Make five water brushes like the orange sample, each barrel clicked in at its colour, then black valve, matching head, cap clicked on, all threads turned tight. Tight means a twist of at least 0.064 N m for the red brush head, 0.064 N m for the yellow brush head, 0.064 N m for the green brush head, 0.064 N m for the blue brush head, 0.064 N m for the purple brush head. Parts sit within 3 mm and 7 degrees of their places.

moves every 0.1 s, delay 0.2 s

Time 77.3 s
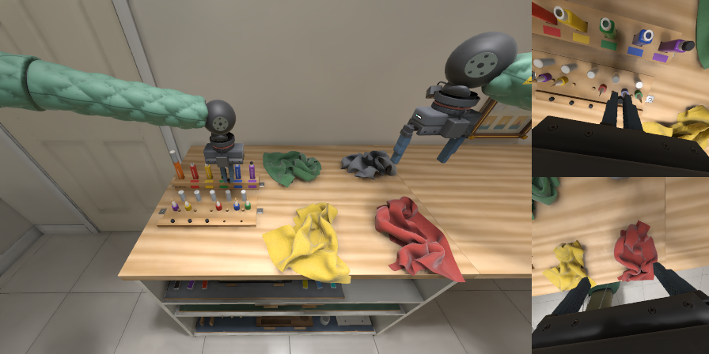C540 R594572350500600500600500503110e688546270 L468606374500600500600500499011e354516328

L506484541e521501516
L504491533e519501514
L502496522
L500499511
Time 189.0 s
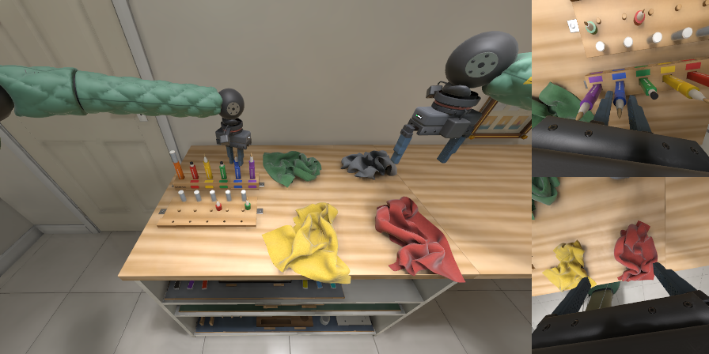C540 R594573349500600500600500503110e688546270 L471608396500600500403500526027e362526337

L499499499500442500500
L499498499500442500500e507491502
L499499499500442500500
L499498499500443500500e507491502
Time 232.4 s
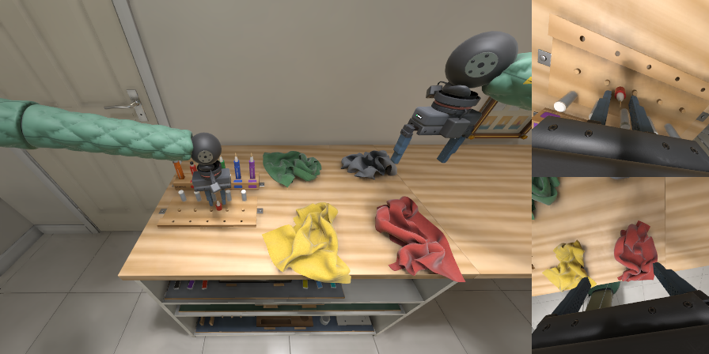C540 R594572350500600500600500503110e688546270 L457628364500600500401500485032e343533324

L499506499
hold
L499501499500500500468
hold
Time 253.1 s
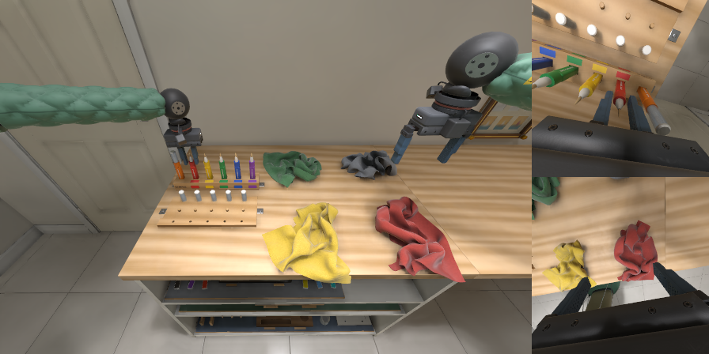C540 R594572349500600500600500503110e688546270 L429608397500600500402500481028e336529314

L499498499500443500500e504496504
L499499499500442500500
L499498499500442500500e505494504
L499499499500442500500
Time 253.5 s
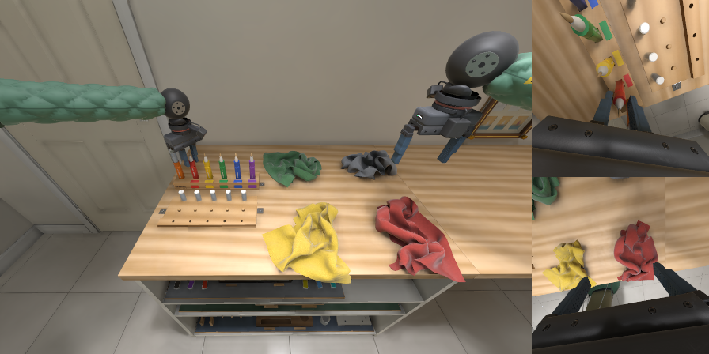C540 R594572349500600500600500503110e688546270 L429608396500600500447499415028e336526314

L499498499501446500500e505493503
L499499499501466500500
L499499499500487500500
hold
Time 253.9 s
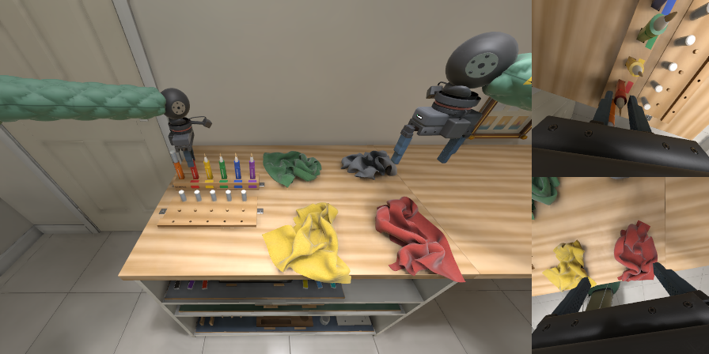C540 R594572349500600500600500503110e688546270 L429608397500600500526500404028e337523314

L499499499500500500497
hold
hold
L500499499500500500497
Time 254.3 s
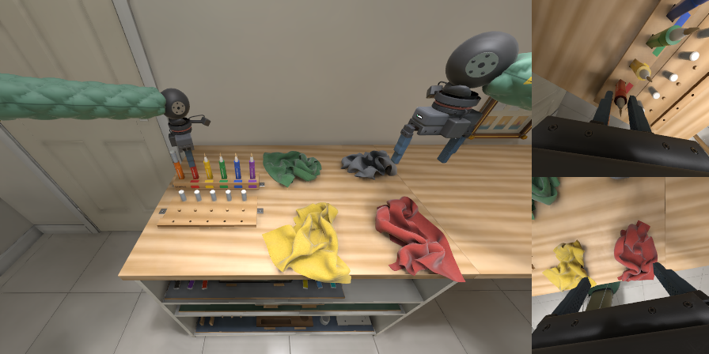C540 R594572350500600500600500503110e688546270 L429608397500600500538500407028e338523314

hold
L499499499500500499497
hold
L499498499500500500497
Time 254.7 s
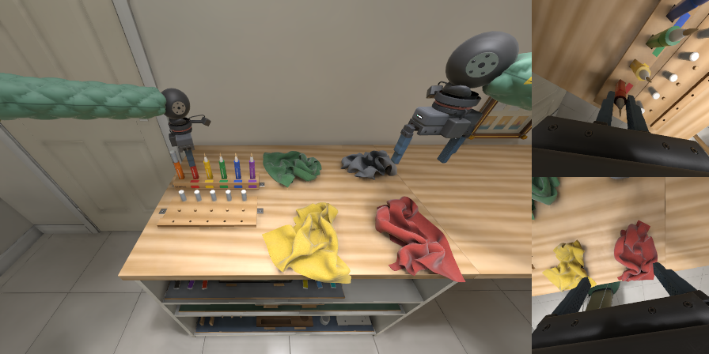C540 R594572349500600500600500503110e688546270 L429608397500600500538500407022e338523314

L499498499500504500500
L499499499501523500500
L499499499501544500500e502508505
L499499499500555500500
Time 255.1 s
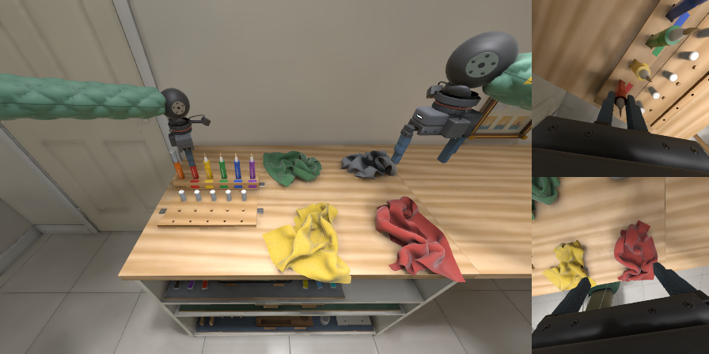C540 R594572349500600500600500503110e688546270 L429608397500600499536499407021e337523314

L499499499500558500500e502507505
L499499499500558500500
L499499499500557500500e501507504
L499499499500557500500
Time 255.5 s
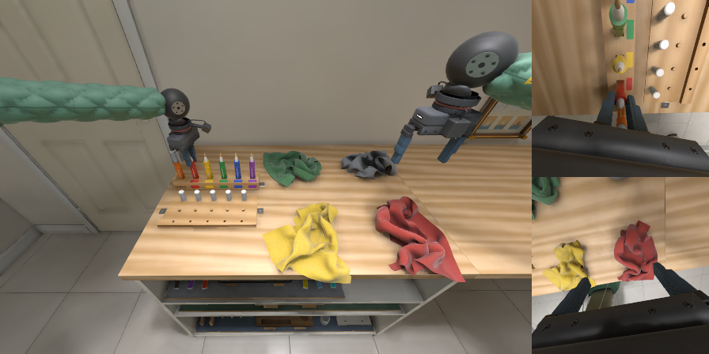C540 R594572349500600500600500503110e688546270 L429608397500600500465500406021e337526314

L499499499500558500500e501508504
L499499499500557500500
L499499499500558500500e502505504
L499499499500558500500
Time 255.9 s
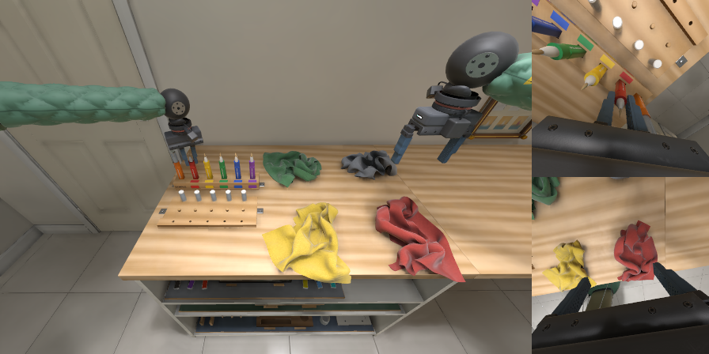C540 R594572349500600500600500503110e688546270 L429608397500600500407500463021e336529314

L499499499500558500500e502505504
L499499499500557500500
L499499499500558500500e501507504
L499499499500557500500
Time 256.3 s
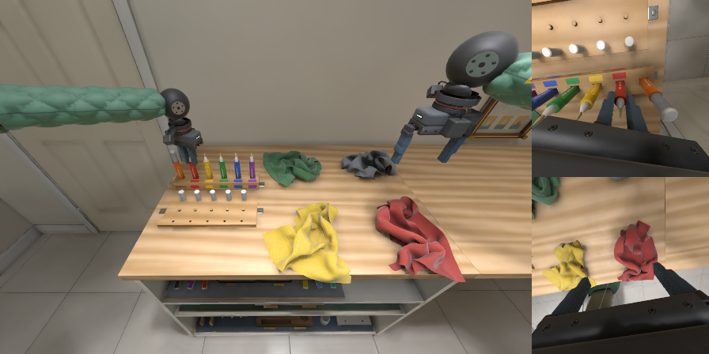C540 R594572349500600500600500503110e688546270 L429608397500600500410500543021e335530314

L499499499501558500500e502506504
L499499499501557500500
L499499499500556500500e502506504
L499499499500558500500e503505505
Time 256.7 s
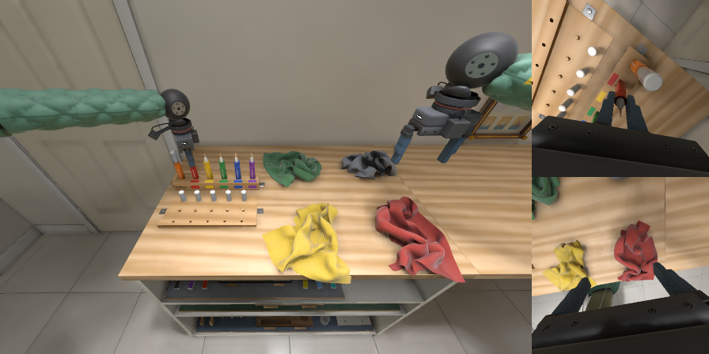C540 R594573349500600500600500503110e688546270 L429608397500600500473500596021e335533314

L499499499500557500500
L499499499500557500500e502506504
L499498499500558500500
L499498499500558500500e503503504
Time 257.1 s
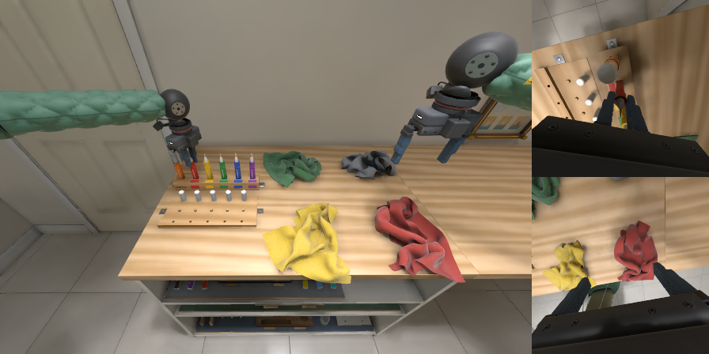C540 R594573350500600500600500503110e688547270 L429608397500600500552500586021e334535314

L499498499500558500500
L499499499501558499500e503504504
L499499499500557499500
L499499499500558500497e502505504
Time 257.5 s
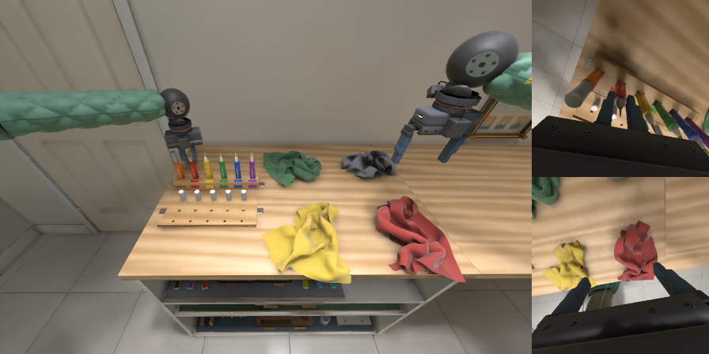C540 R594572349500600500600500503110e688546270 L429608397500600500598500518021e334536314

L500499499501554500500
L500499499501536500500
L499499499500513500500
hold
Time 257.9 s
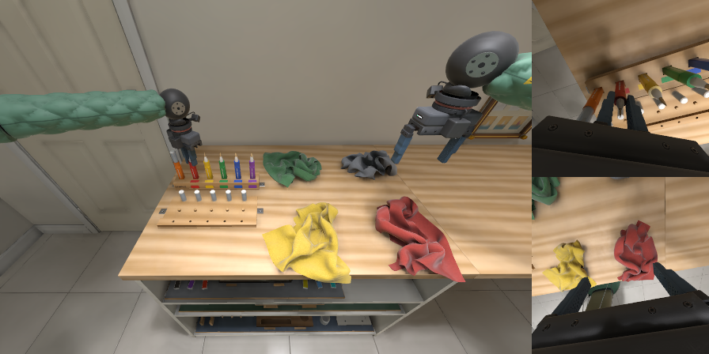C540 R594572350500600500600500503110e688546270 L429608397500600500580500441021e334538314

hold
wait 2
L499499499500500500509
hold
hold
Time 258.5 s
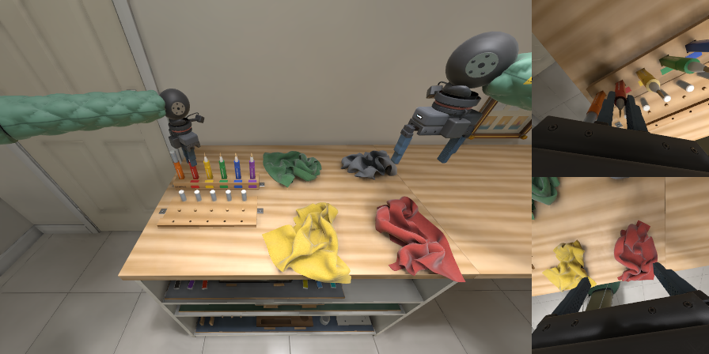C540 R594572350500600500600500503110e688546270 L429608397500600500573500432020e334539315

hold
L499492499
L499479499e503492502
L499466498e502487500
